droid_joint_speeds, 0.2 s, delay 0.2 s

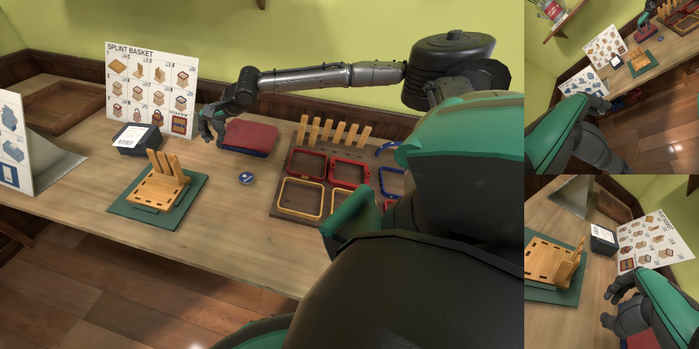R joints 104 73 -114 106 68 -39 34, 533 -316 167, 5 2 -100, 98 17 5, 20, tips 15 30 124, 24 64 125, 6 64 125, -10 40 66, -21 39 59. L joints -14 94 58 87 119 -103 -37, 361 456 487, 0 1 -100, -66 75 1, 96, tips 15 12 123, 21 -106 124, 4 -106 125, -13 -107 122, -28 -104 102. Torso joints 311. Base. Head -44 45. Camera 85 -57 567, 47 -49 -73, -69 -72 4

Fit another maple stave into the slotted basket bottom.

[-0.06, 0.40, 0.09, 0.05, -0.31, -0.22, 0.42, 0.79, 0.000, 0.000, 0.000, 0.000, 0.000, 0.000, 0.000, 0.000, 0.000, 0.000, 0.000, 0.000, 0.000, 0.000, 0.000, 0.00, 0.00, 0.00, 0.00, 0.00, 0.00, 0.00, 0.00, 0.000, 0.000, 0.000, 0.000, 0.000, 0.000, 0.000, 0.000, 0.000, 0.000, 0.000, 0.000, 0.000, 0.000, 0.000, 0.000, 0.000, 0.000, 0.00, 0.00, 0.00]
